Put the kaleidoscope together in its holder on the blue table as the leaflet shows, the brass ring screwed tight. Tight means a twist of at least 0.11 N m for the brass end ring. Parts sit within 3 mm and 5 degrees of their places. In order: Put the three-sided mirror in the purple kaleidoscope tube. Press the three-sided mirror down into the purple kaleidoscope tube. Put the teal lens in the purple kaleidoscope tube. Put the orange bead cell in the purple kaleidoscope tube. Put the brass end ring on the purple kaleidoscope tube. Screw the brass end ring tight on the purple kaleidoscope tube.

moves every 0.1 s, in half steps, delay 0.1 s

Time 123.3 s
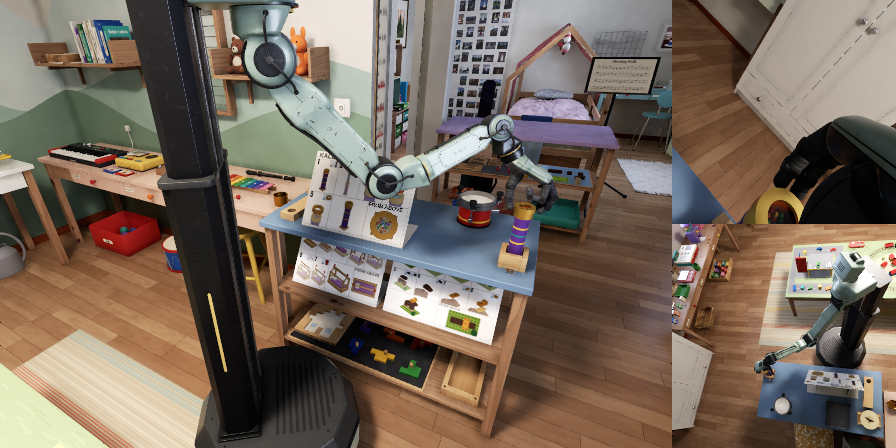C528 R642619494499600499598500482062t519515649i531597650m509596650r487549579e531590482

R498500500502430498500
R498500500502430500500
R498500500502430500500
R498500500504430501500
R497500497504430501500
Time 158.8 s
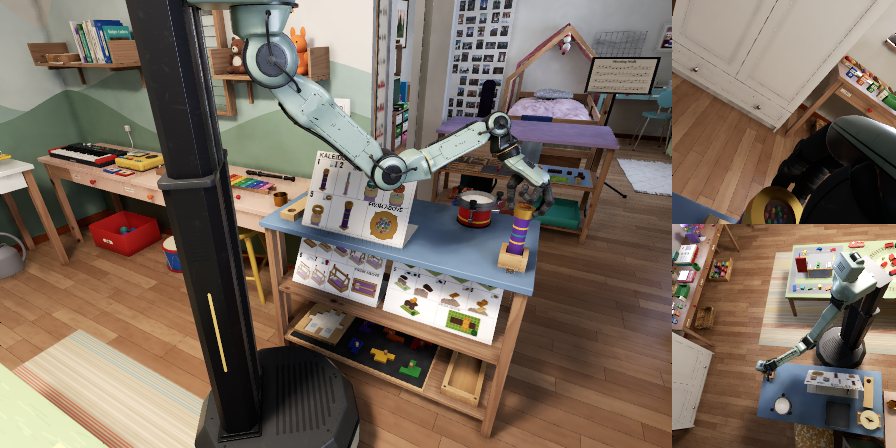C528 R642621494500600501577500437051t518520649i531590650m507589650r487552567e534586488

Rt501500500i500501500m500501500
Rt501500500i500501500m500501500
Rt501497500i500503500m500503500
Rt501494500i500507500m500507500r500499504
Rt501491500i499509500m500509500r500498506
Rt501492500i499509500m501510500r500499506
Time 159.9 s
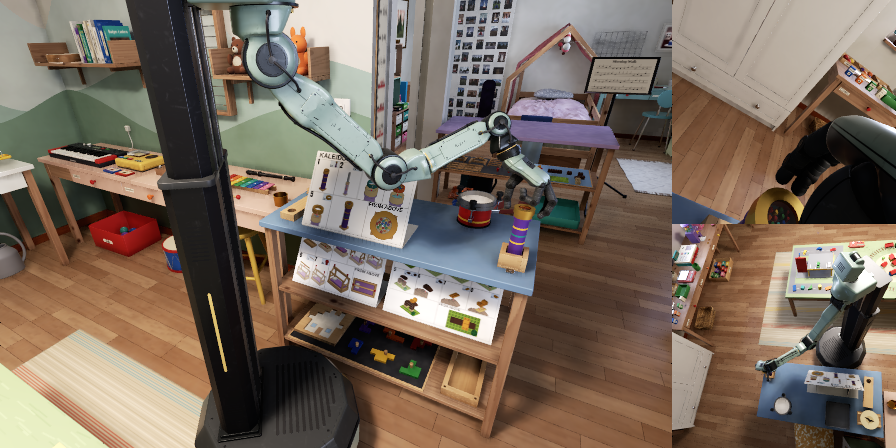C528 R642621494500600501577500436076t519508649i531603650m508603650r487549579e534586488

R496496499
R497490497500500498500
R493474494510500490500
R486458491520500482500t500501500
R473450482525500479500
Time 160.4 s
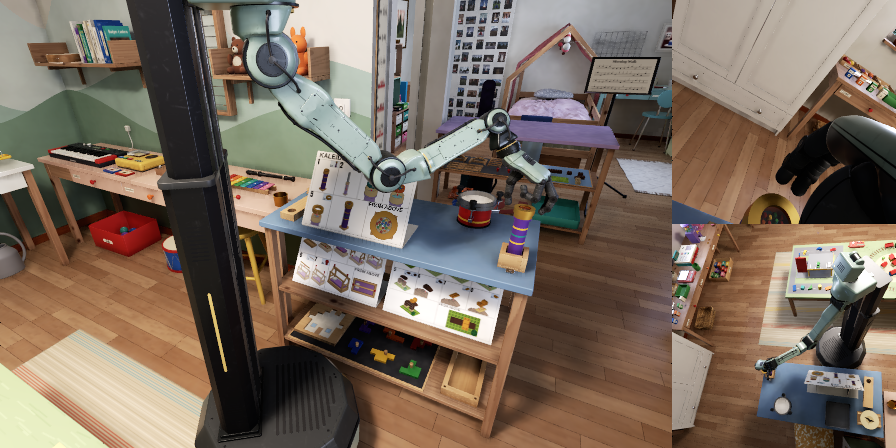C528 R642616493506600506577499436076t519508649i531604650m508603650r487549579e533587487

R466450478525500477500
R457454472525500477500
R448454466527498479500
R437454458527498479500
R432458457525500481500
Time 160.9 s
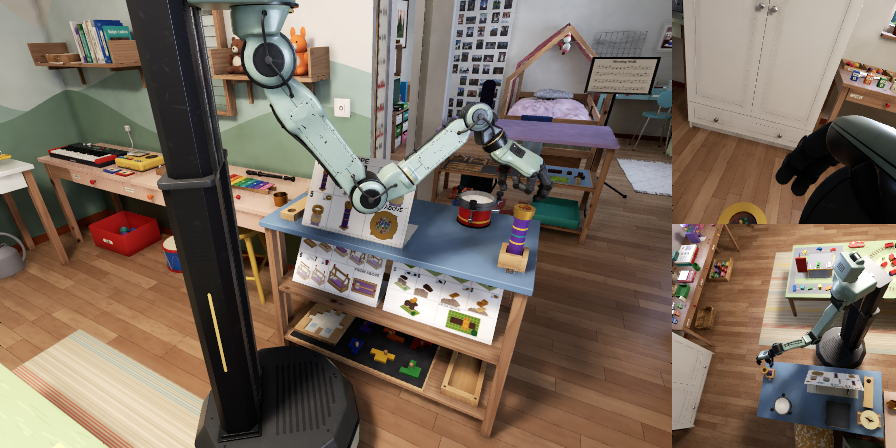C528 R632602487526592529577498436076t519509649i531604650m508603650r487549579e520599478

R453474471515500489500
R484492490505500497500
hold
hold
hold
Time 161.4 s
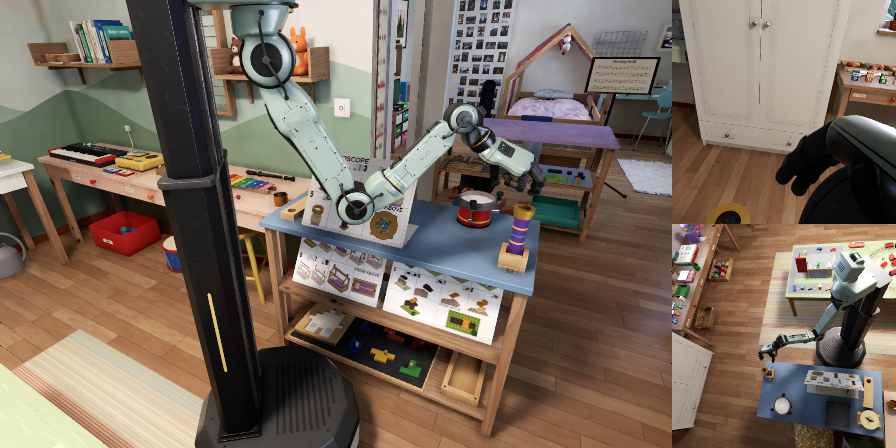C528 R625597483533587537577498436076t519509649i531604650m508603650r487549579e511604473

hold
hold
R498500500
hold
R496500499
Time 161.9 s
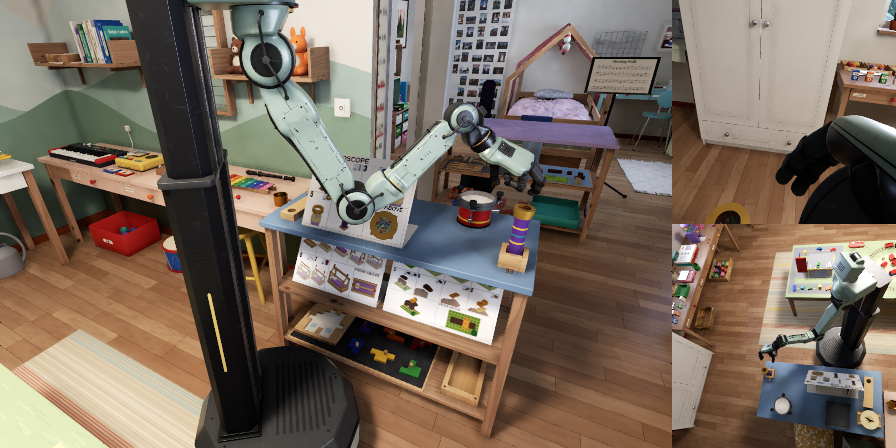C528 R625597483533587537577498436076t519509649i531604650m508603650r487549579e512604473

hold
hold
hold
hold
hold
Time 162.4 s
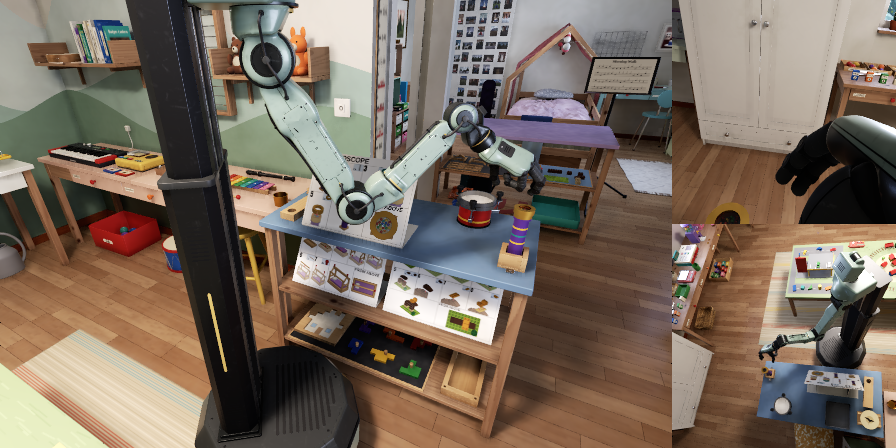C528 R625597483533587537577498436076t519509649i531604650m508603650r487549579e512604473

hold
hold
hold
hold
hold
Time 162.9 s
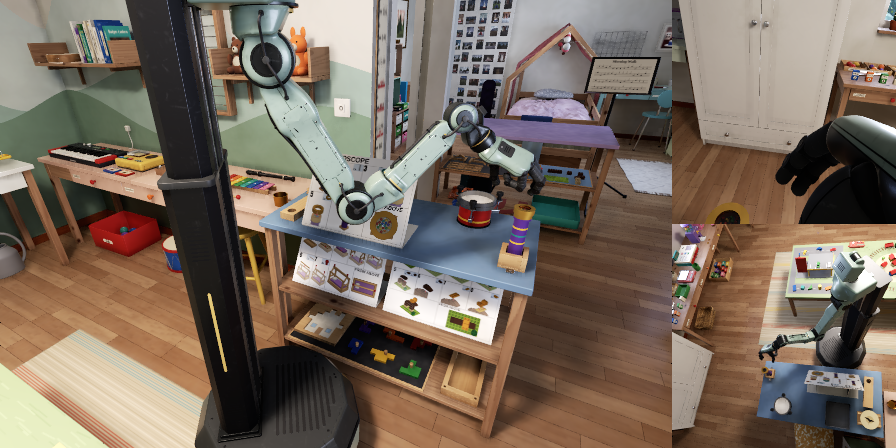C528 R625597483533587537577498436076t519509649i531604650m508603650r487549579e512604473

done
